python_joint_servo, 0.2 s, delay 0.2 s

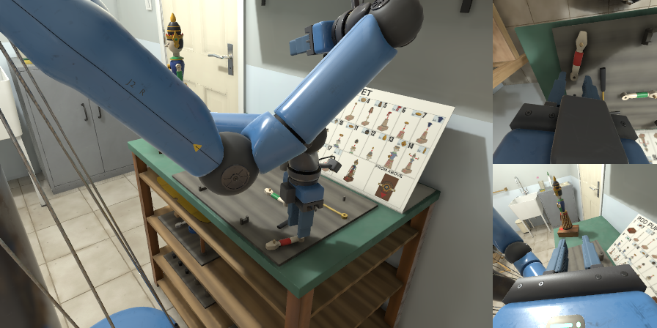R joints 4 35 100 86 -109 132, 542 -35 425, -12 95 -27, 99 13 1, 29. L joints -39 34 60 0 -94 -140, 510 -134 51, 0 0 -100, -2 100 0, 34. Torso joints 673. Base. Camera 190 -667 520, 30 84 -45, 94 -34 0
right.servo_j([0.066, 0.609, 1.740, 1.502, -1.901, 2.297])
right.gripper.move(0.029)
left.servo_j([-0.683, 0.599, 1.047, -0.001, -1.649, -2.442])
left.gripper.move(0.034)
torso.move(0.673)
base.move(0.000, 0.000, 0.000)

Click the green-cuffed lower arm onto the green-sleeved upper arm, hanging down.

left.servo_j([-0.683, 0.605, 0.980, -0.001, -1.588, -2.442])
